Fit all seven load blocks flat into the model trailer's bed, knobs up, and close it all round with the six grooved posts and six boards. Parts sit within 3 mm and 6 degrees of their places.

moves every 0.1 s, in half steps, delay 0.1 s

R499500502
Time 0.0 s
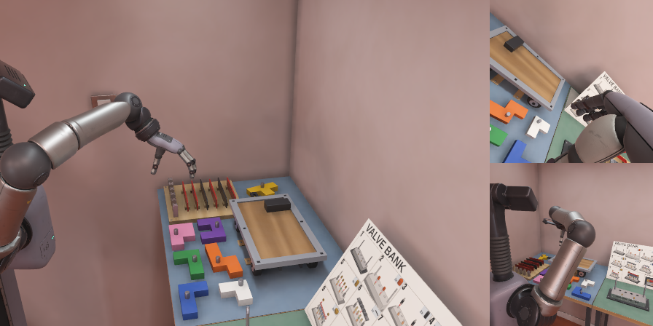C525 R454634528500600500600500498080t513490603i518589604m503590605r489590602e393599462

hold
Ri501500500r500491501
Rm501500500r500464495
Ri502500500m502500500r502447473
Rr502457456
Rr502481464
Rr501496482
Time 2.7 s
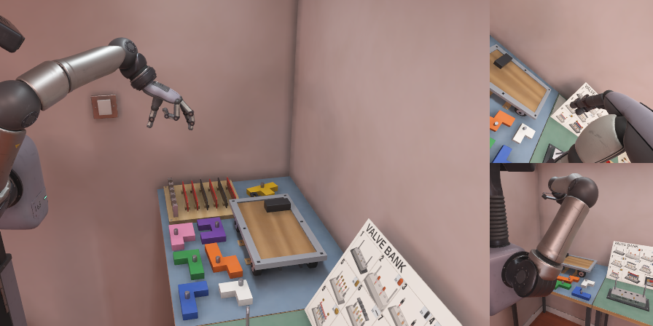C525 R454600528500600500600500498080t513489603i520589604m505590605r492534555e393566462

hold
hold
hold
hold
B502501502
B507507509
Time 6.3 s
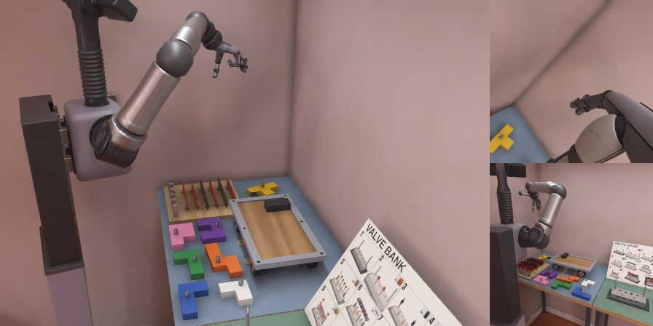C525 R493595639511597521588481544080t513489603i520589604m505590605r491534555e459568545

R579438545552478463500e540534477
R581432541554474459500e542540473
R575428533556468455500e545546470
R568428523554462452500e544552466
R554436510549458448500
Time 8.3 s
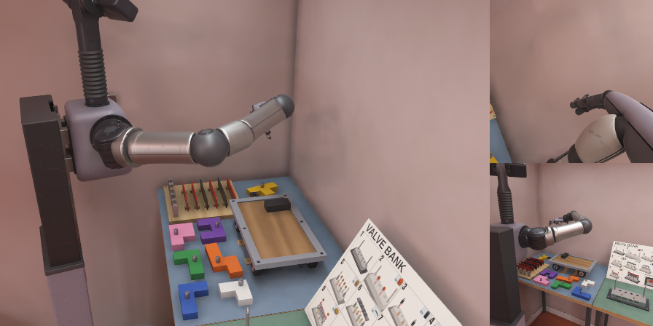C525 R514643599503593536449470581080t513489603i520589604m505590605r491534555e477614512

R502596383442490502500e492524479
R501576398451492503500e494520485
R497554421462496502500e492510486
R498534445472498503500e497510492
R497516472
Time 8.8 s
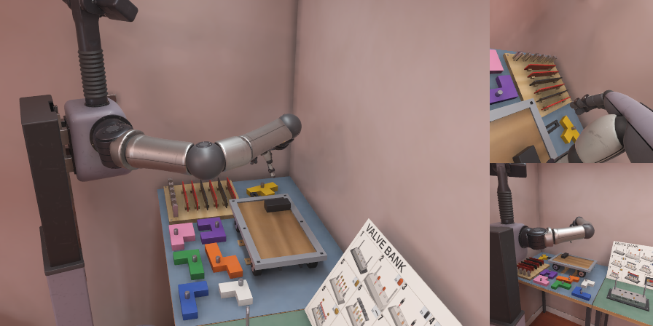C525 R514660577500600503445498583080t513489603i520589604m505590605r491534555e476618508

hold
hold
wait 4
R497496502
hold
hold
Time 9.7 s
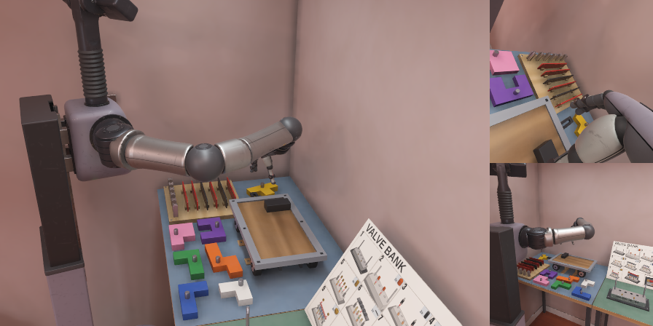C525 R514660576500600500445500583080t513489603i520589604m505590605r491534555e476619508

R496498501
hold
hold
R490496503500494500500t500504501i500494501m500496500
R480496502500488500500t500512501i500485501m500488500
R461504503500476500500m500488500
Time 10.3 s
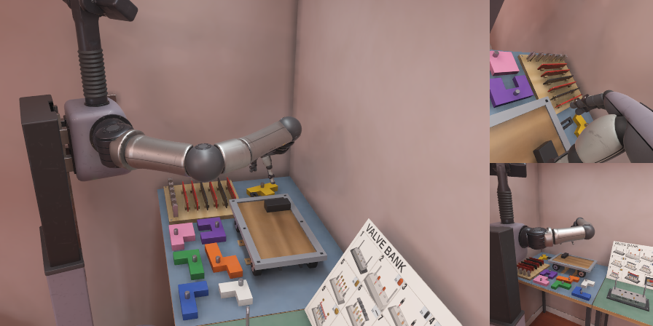C525 R513660576500600500442500582076t513494604i520581606m505585605r491534555e476618508

R444514503500466500500t500512500i500489500m500488500
R429526504500458500500t500511500i500489500m500488500
R422532504500454500500t500513500i500488500m500488500
R421538503500452500500t500513500i500488500m500488500
R421540503500452500500t500511500i500494500m500489500
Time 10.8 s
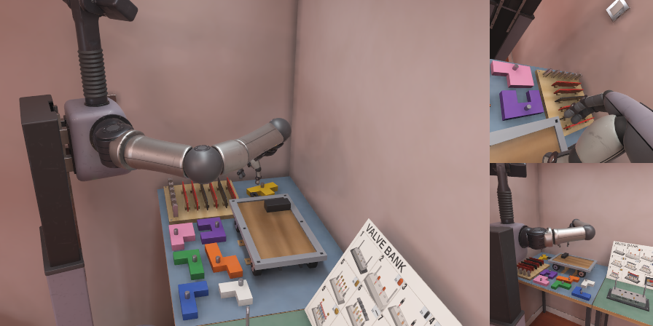C525 R500665576500600500423500564041t513511605i520564606m505567605r491534555e475620506

R421540503498452501500t500503500i500496500m500495500
R419542504498452501500t500503500m500497500
R419544504500452500500t500502499i500497499m500498499
R421546503500452500500t501511497i499494498m500494498r500500498
R421546503500452500500t500502500i500499500m500499500r501500500e509520513
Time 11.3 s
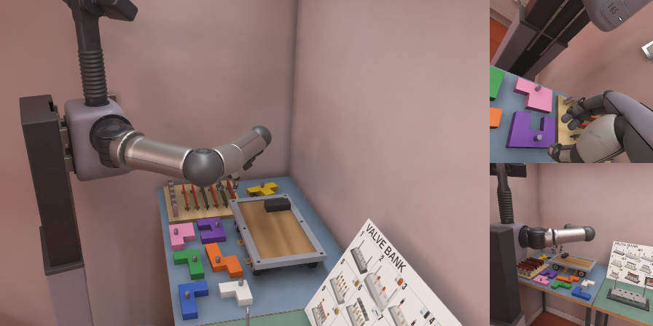C525 R484674577500600500406500533025t513520604i520557605m505558605r491534555e475622507

R422548504500452500500t500507499i500497500m500497499r500500499e510520517
R422550504500452500500t499496501i501503501m500502501r500500501e511520519
R421550503500452500500m500502501e513520525
R421552503500452500500e515524531
R419556504500452500500
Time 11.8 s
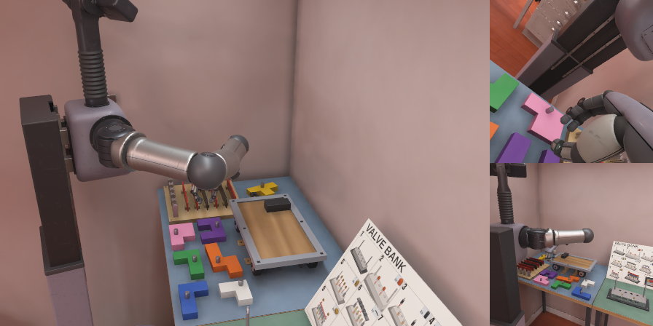C525 R465686577500600500400500494024t512521604i520558605m505558605r492534555e478626511

R419560504500452500500
R422562504500452500500
R428564502498456501500
R436562504500462500500
R452554502500472500500
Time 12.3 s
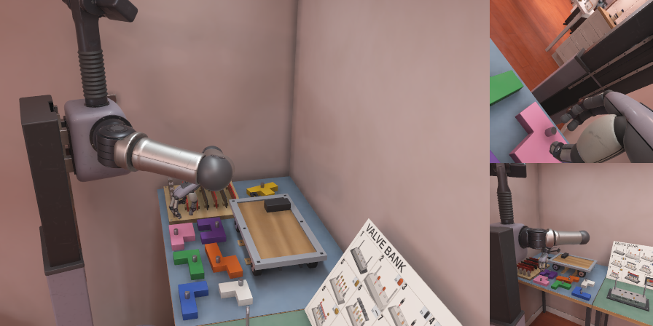C525 R451699577500600499407500463025t512521604i520558605m505558605r492534555e482632522

R470542502500482500500e503530525
R486524500e500520510
hold
hold
hold
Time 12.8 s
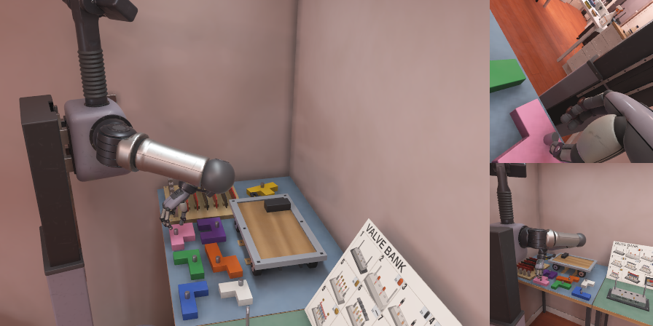C525 R446705577500600499412500453025t512521604i520558605m505558605r492534555e482636525

hold
hold
R501500502
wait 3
R497510502
R497522502t500503500i500496500m500495500
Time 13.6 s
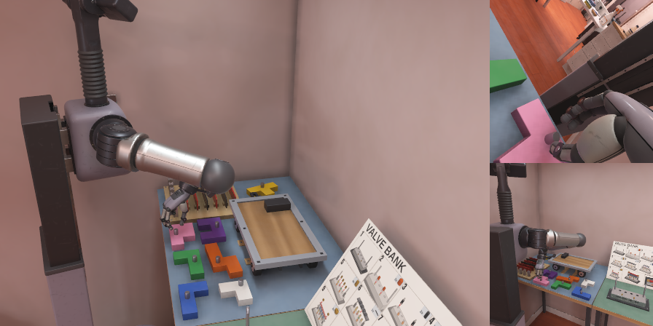C525 R446706577500600499411500454025t512521604i520558605m505558605r492534555e482636525

R497528502t500504500i500495500
R500526503i500495500m500495500
R500520503t500504501
R498514501t501501500i499499500m500498499
Rt501506498i499496499m500496498r500500499
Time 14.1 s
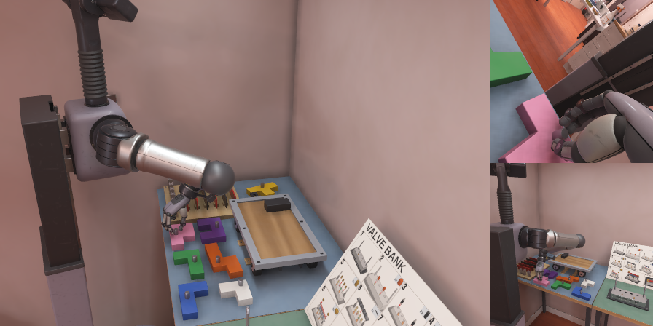C525 R446711578500600499411500453015t512525605i520552605m505552605r492534555e482639527

R498502501t500501500i500499500m500501500r500500501
Ri500501500m500501501r500500501
Rt500501500i500499500m500500501r500501500
Rt501507498i499496499m500496499r500500498
Rt501513496i499493498m500493497r500500497
hold
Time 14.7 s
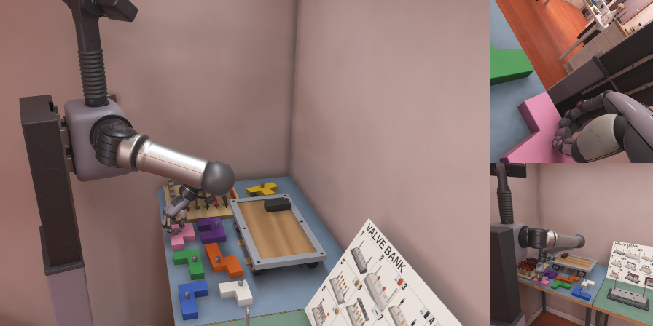C525 R446712578500600499411500454008t513529604i519549605m505550605r492534555e482639527

R498496501m500494498r500500498
R498482501i499494499r500500498
R500466500500502500500r500500498
R504452499502508499500t500511496i499494498r500500498
R509446496502518499500
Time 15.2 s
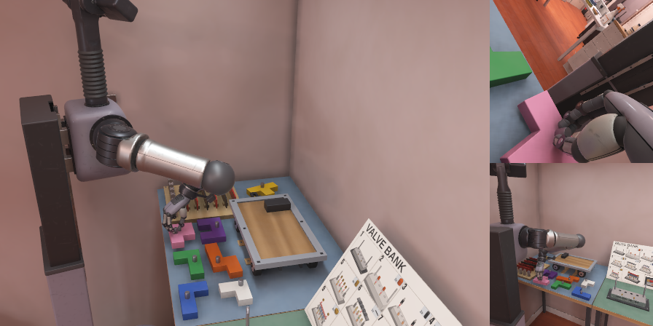C525 R446707578500600500411500455007t513529604i519548605m506549605r492534551e482636525

R519450492500530500500t501511496r500500498e487478448
R523460488500540500500
R528470485500546500500
R530476486502548499500i500496498r500501498
R530478486500548500500
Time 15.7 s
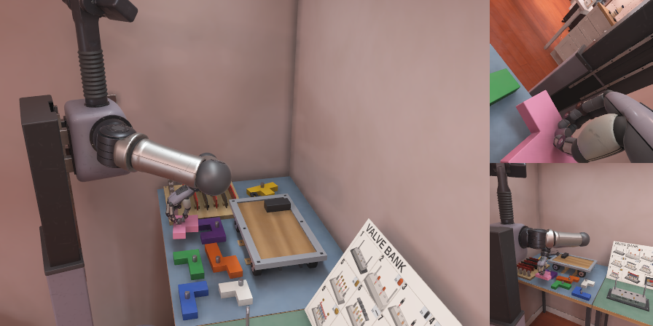C525 R451699575500600500402500478007t513529604i519548605m506549605r492534549e478632513

R530480486500548500500
R531480485499548498500
R531482485500548497500m499494497r500501499
R531482485500548497500
R530482486499548498500
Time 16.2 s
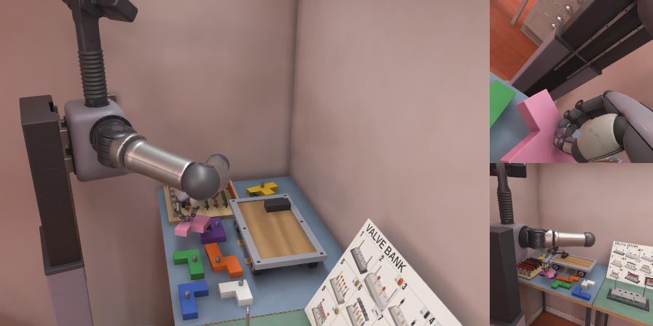C525 R457695572501600500401501514006t513529604i520548604m505549605r492536547e471629501

R530482486499548498500
R530484486499548498500
R530484486502548499500
R531484485500548500500
R531484485499548498500
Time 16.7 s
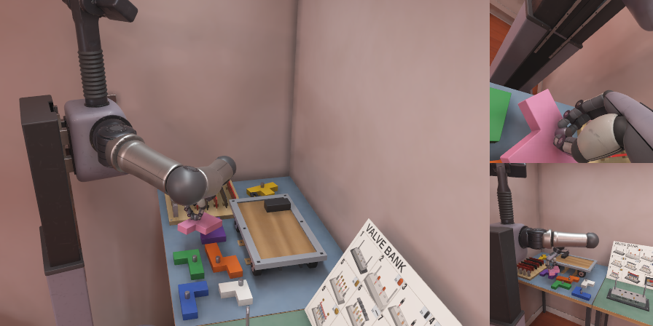C525 R465692568502600500414502551006t513530604i520548604m505549605r492536547e463627492

R531486485499548498500
R530486486499548498500
R530486486500548497500
R530486486499548498500
R531486485499548498500
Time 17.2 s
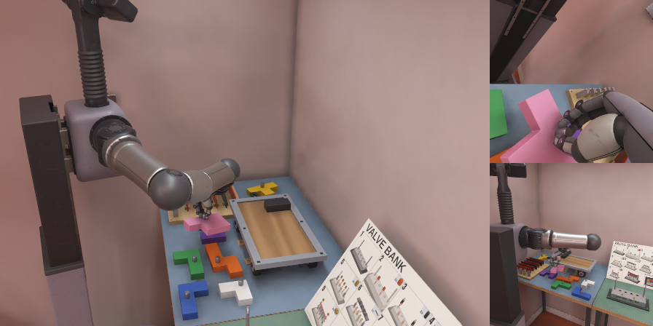C525 R471689565502600498435503576006t513530604i520548604m505549605r492536547e455626486

R531486485499548498500
R531486485499548498500
R530488486499548498500
R530488486500548500500
R530488486500548500500
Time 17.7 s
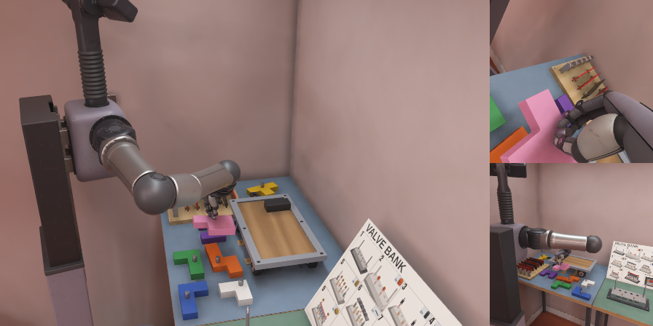C525 R478687561502600497466504594006t513530604i520548604m505549605r492536547e448626481

R531486485499548498500
R531488485499548498500
R532488487499548498500e477496489
R531488488499548498500e480494490
R530488486499548498500e481492491
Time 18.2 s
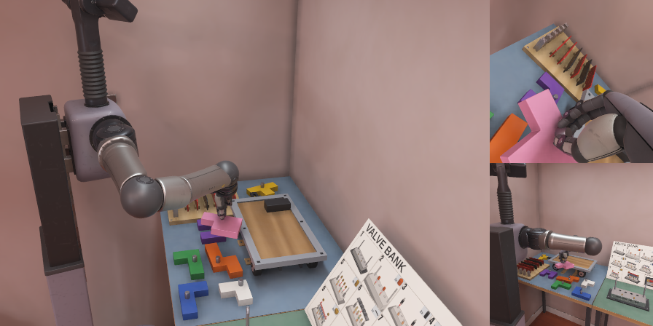C525 R485685558501600496502504600006t513530604i520548604m505549605r492536547e442625479

R530488486499548498500
R531488485500548500500
R531488485500548500500
R531490485498548501500
R531490485497548500500
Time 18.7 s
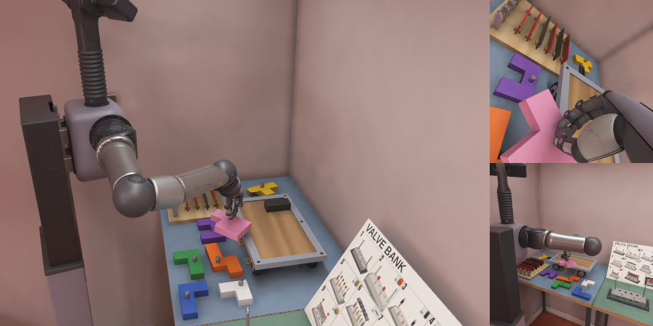C525 R492682554499600495540505591006t513530604i520548604m505549605r492536547e439625478

R532490487497550500500
R532490487499550498500
R531490488500548500500
R530490486500548500500
R531490485498548501500
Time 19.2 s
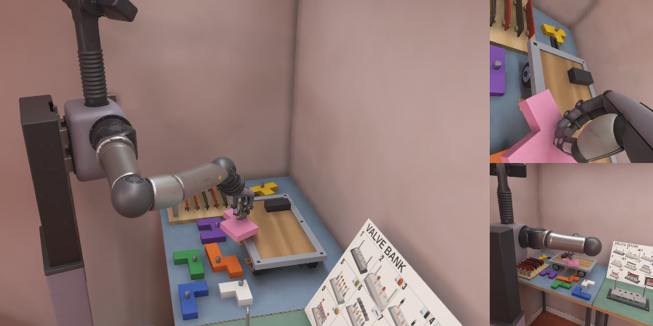C525 R498681551497600495568505574006t513530604i520548604m505549605r492536547e439625478

R531490485498548501500
R532490487498548501500
R531492488500548500500
R531492485499548498500
R531492485499548498500
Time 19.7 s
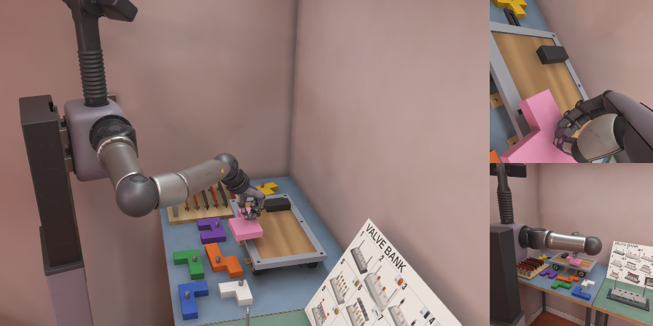C525 R505679548495600496589506545006t513530604i520548604m505549605r492536547e442625479

R531492485498548501500
R531492485498550501500
R530492486498550501500
R531492485500548500500
R531492488500548500500
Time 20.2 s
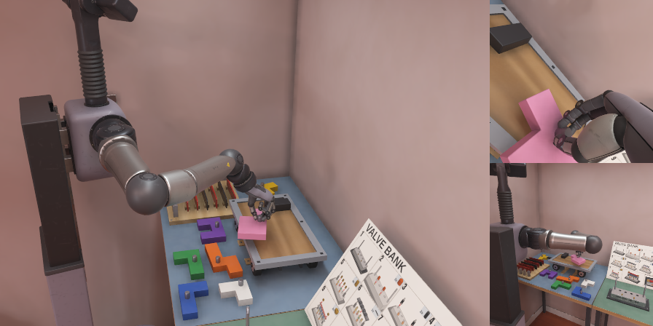C525 R512678544493600498599507510006t513530604i520548604m505549605r492536547e448624482

R531494485500548500500
R530494486498548501500
R531496485498548501500
R531496485498548501500
R531496485500548500500
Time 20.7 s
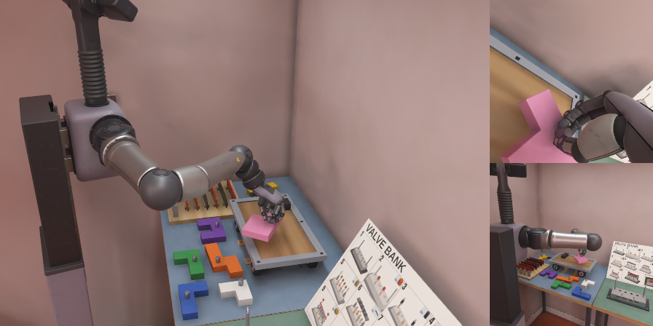C525 R519677541492600501596508474006t513530604i520548604m505549605r492536547e455624486

R530496486500548500500i498495499
R530496486500548500500
R530498486500548500500
R530500486500548500500e533504526
R528502485500548500500e533504528
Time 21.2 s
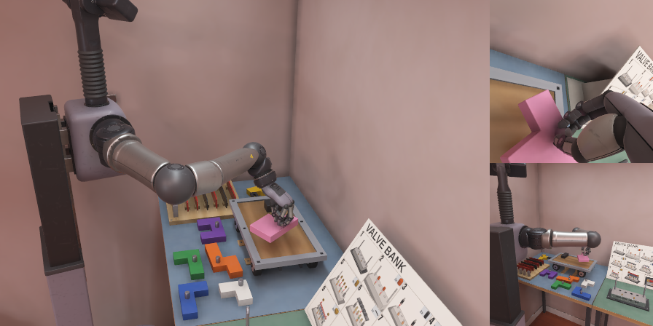C525 R526677537493600504581508442006t513529604i519548605m505549605r492536547e462623491

R530504483498548501500e533506528
R530506483500548500500e532502531
R527512486501544502500e528504532
R523516488500538500500e524506530
R516520491500528500500
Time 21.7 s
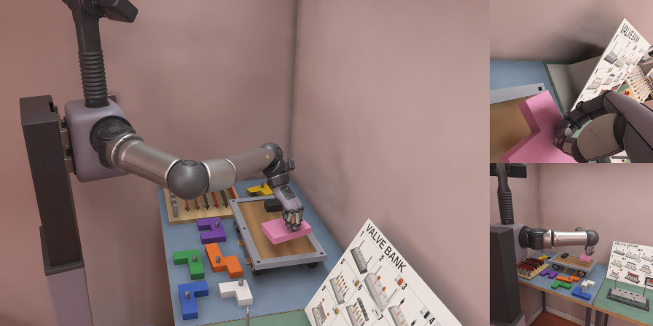C525 R533679533494600507554509416006t513529604i519548605m505549605r492536547e469624498

R509520496500520500500
R503514498
hold
hold
hold
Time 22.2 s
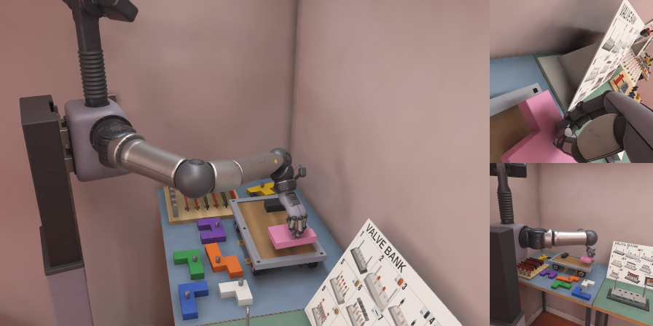C525 R535683533494600507546509412006t513529604i519548605m505549605r492536547e470625500

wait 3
R497496502
hold
hold
R498496501
hold
hold
R498498504495502503500
R499498506487506507500
R500502507486506508500
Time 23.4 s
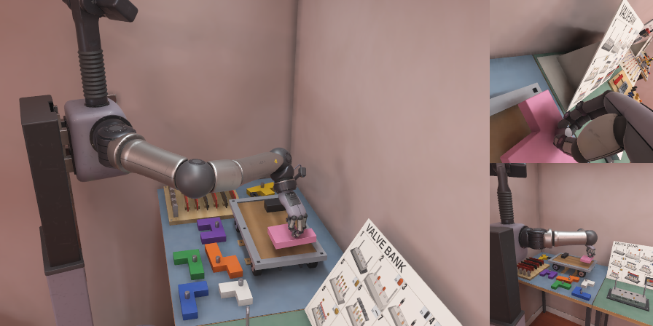C525 R535682533493600505545508411006t513529604i519548605m505549605r492536547e471625501

R501506504
R500510503
R497510500
R496510501
R497512502
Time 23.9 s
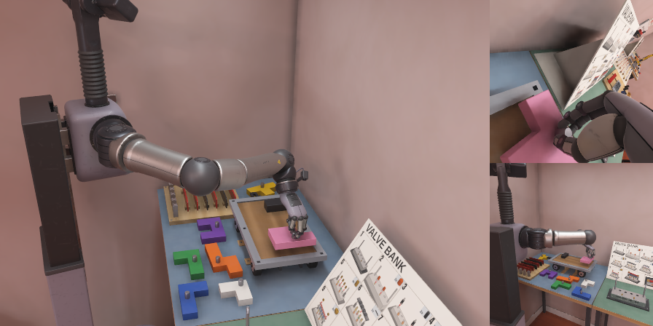C525 R535685533491600501543505410006t513529604i519548605m505549605r492536547e473626504

R497512502
R498512501
R498512501
R498512501
R498510501
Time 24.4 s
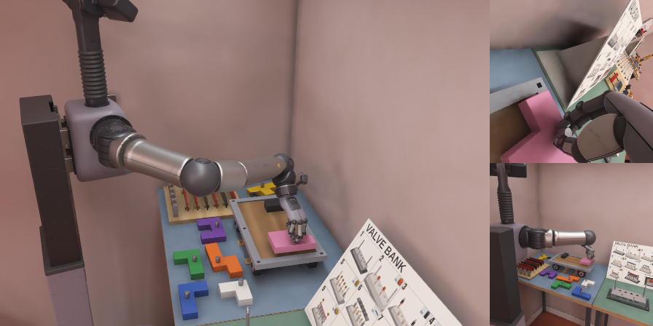C525 R535688533491600501543505410006t513529604i519548605m505549605r492536547e474626504

R498508501
R498508501
R500506497t500511496m500495498
R504506495
hold
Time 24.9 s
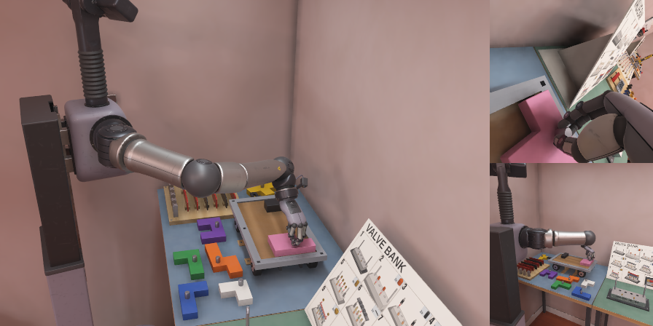C525 R535690533491600501543505410006t513530604i519548605m505549605r492536547e474627504

R500502497
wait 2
R498500501
hold
Rt500506498i499497499m500497499
Rt500501500i500499500m500499500
R498498501t500499500i500501500m500501500
Rt500498500i500503500m500503500
R498492501t500497500i500504500m500504500
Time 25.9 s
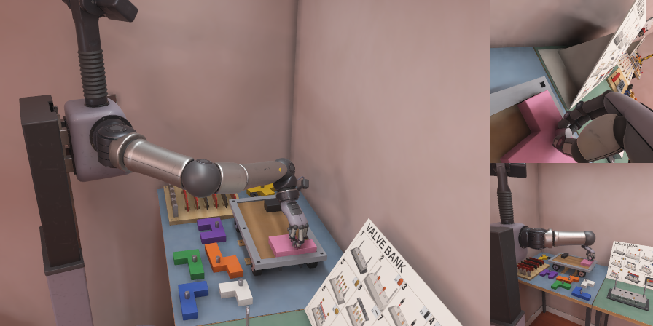C525 R536691532491600501543505410010t513527604i519549605m505551605r492536547e474627504

R498478501t500494500i500508500m500507500r500499502
R496460505t500494500m500506500r500499504
R495444513500496500500r500498505
R492444533500486500500r500499505e500490500
R491458563499474498500i500501500r500499505e504494509
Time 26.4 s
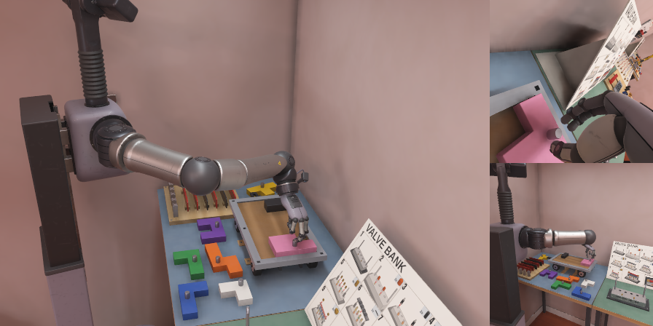C525 R535683534491600501545505411024t512521604i519557605m505558605r492534552e473625504

R486476591499462498500t500499501e516498523
R485490606499456498500r500500502e519496530
R483500613500452497500e520500535
R483504613500452497500e520502535
R481508612500452497500e521502539
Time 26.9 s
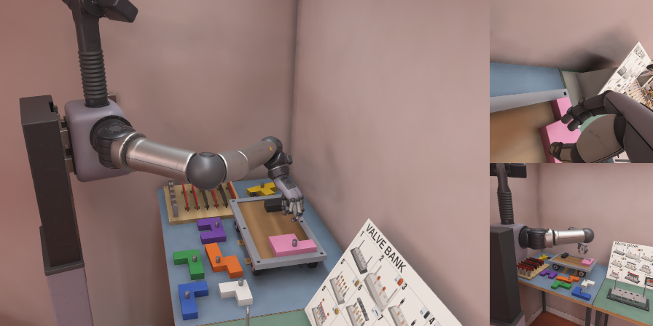C525 R532680555493600498571504430025t512520605i519558605m505558605r492534555e477624510

R481510612502452499500e521504544
R483510613502452499500e521504547
R481512614502452499500e519510548
R483514613502452496500
R481516612503452498500
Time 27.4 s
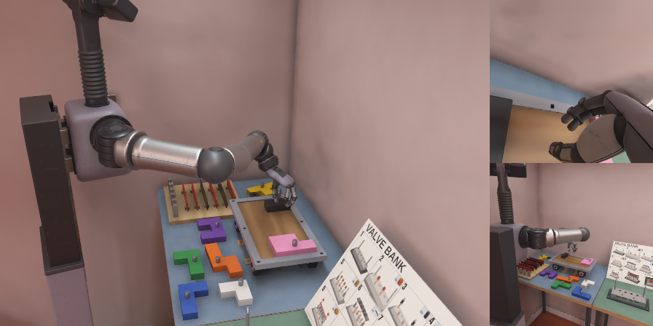C525 R529683579495600496591503459025t512520605i519558605m505558605r492534555e482626521

R481516612503452498500
R481516612502452499500
R483518613503452498500e513512562
R483518613503452498500e510514562
R481520612503452498500e508518566
